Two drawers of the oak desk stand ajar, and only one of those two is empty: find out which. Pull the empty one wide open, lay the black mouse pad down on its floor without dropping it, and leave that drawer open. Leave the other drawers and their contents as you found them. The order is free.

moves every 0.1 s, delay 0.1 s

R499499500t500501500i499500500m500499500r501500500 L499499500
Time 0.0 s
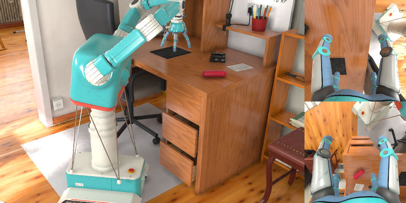C526 R533634690499600501514499599126t500427623i572500623m500572623r428500623e498596629 L538641790499600500486500401126t500573623i573500623m500427623r427500623e480610826

R499506500502501499500t500509500i495500500m500495500r505500500
R498517501504503497500t500505500
R498530502508505495500t500504500i496500500m500496500r504500500
R498543502511506493500t500502500i496500500m500496500r504500500e507510469
R497551500513507492500t500503500i496500500m500496500r504500500e506511468
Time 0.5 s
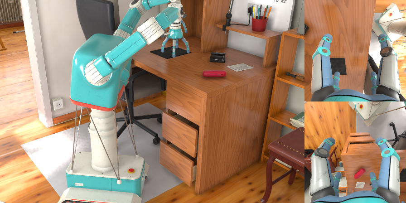C526 R533644691505599509519490598120t500434623i567500624m500567624r433500624e499597623 L538641790499600500486500401126t500573623i573500623m500427623r427500623e480610825

R497553499514507493500e507515469
R498553498514506494500t500502501i495500501m500495501r505500501e508518473
R499553496513505494500t500515502i476500502m500476502r524500502e508519477 L499498500
R499553494512505495500t500504501i492500501m500492501r508500501e508520481
R499553493512504496500t500514500i479500499m500479499r521500499e509523483
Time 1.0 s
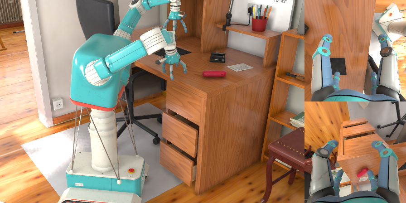C526 R534674690520593530527465589095t500444625i552500625m500552625r448500625e502605608 L538641790499600500486500401126t500573623i573500623m500427623r427500623e480610825

R500552492511504496500t500492498i513500498m500513498r487500498e510525487
R502552491510504497500i514500498m500514498r486500498e511528489
R502552492509504498500
R501552493507504498500
R502553494506506498500
